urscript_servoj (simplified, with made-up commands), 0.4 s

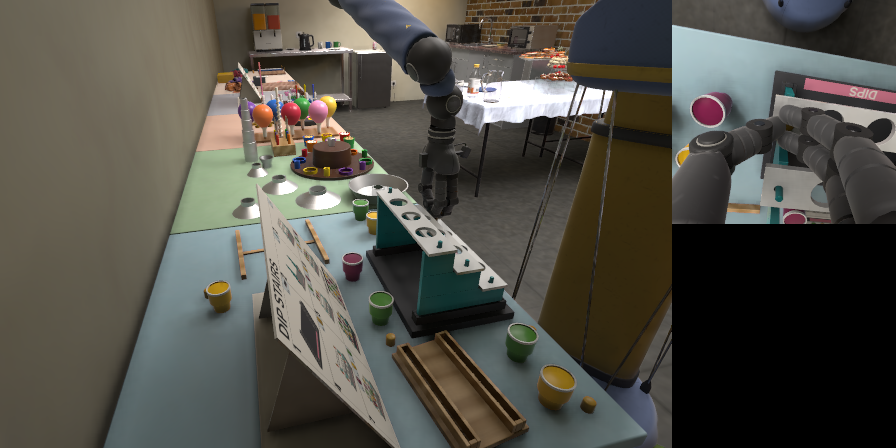R joints 74 59 -111 130 -66 -28 88, 445 -302 116, 1 2 -100, 38 93 2, 0, tips 0 -10 176, 15 4 176, -15 4 176. Torso joints 883. Base. Camera 1178 184 543, -57 -67 -47, -75 66 -3
servoj([1.2942, 1.0378, -1.9457, 2.2748, -1.1479, -0.4957, 1.5396])
rq_move(255)
set_thumb([0.000, -0.010, 0.176])
set_index([0.015, 0.004, 0.176])
set_middle([-0.015, 0.004, 0.176])
set_torso([0.883])
set_base([0.000, 0.000, 0.0000])

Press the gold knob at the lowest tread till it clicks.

servoj([1.3058, 1.0396, -1.9373, 2.2920, -1.1749, -0.4843, 1.5656])
set_thumb([0.000, -0.005, 0.175])
set_index([0.015, 0.003, 0.177])
set_middle([-0.015, 0.003, 0.177])
set_torso([0.881])
set_base([0.000, 0.000, 0.0004])
